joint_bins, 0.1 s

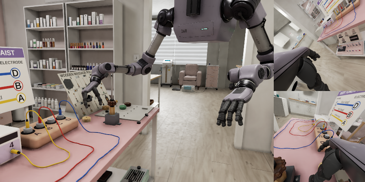R joints 1 29 94 48 -59 4, 489 -363 862, -3 37 -93, 100 2 -3, 52, tips 15 1 124, 25 91 125, 5 44 74, -11 40 66, -27 37 59. L joints -42 14 132 0 -42 0, 292 316 897, 20 14 -97, -97 19 -17, 96, tips 15 12 123, 26 -105 124, 5 -106 125, -16 -106 122, -40 -102 103. Torso joints 540. Base. Camera 1018 603 1141, -65 -74 -18, -75 66 1

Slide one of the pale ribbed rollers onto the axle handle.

129 122 120 109 138 147 142 128 128 128 128 128 128 128 128 128 128 128 128 128 128 128 128 128 128 128 128 128 255 128 128 128 128 128 128 128 128 128 128 128 128 128 128 128 128 128 128 128
